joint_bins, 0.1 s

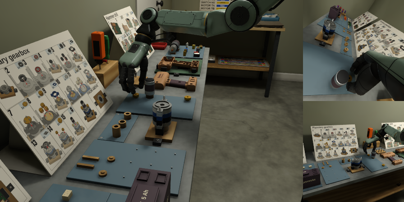R joints 43 36 54 37 -86 -85, 607 -319 44, 0 0 -100, 76 65 0, 38, tips 19 28 149, 30 84 150, 8 85 150, -13 49 80. Torso joints 766. Camera 753 659 437, -19 -89 -42, -98 21 0

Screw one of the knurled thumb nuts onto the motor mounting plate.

128 129 123 128 132 126 84 128 128 128 128 128 128 128 128 128 128 128 128 128
